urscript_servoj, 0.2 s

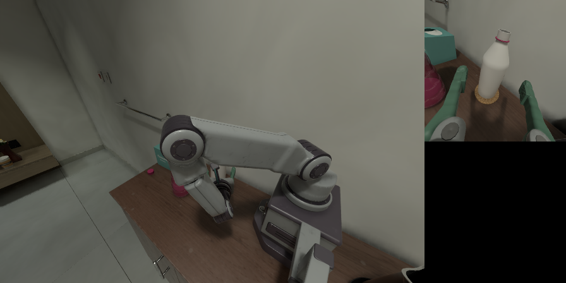R joints -50 66 139 97 -71 26, 286 23 162, 56 -79 -25, -81 -58 -1, 100. Camera 53 388 569, 51 -69 -52, -80 -59 0
servoj([-0.8698, 1.1536, 2.4202, 1.6887, -1.2358, 0.4532])
rq_move(0)

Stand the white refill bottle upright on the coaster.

halt
